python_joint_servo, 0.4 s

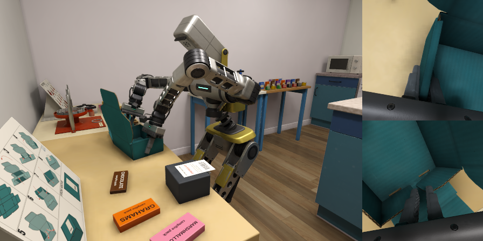R joints 88 57 -90 123 66 -84 -13, 443 -219 78, 38 -7 -92, 91 -16 39, 14. L joints 117 1 -130 107 -101 54 -67, 438 3 29, 44 4 -90, 8 -100 0, 11. Torso joints 305. Base. Camera 784 815 432, -53 -80 -29, -83 56 -2
right.servo_j([1.541, 0.991, -1.572, 2.139, 1.157, -1.463, -0.228])
right.gripper.move(0.014)
left.servo_j([2.048, 0.016, -2.269, 1.867, -1.766, 0.935, -1.163])
left.gripper.move(0.011)
torso.move(0.305)
base.move(0.000, 0.000, 0.000)

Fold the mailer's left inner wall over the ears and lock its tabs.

right.servo_j([1.520, 0.990, -1.587, 2.121, 1.147, -1.440, -0.236])
left.servo_j([1.987, -0.002, -2.287, 1.840, -1.823, 0.931, -1.132])
left.gripper.move(0.008)
torso.move(0.303)
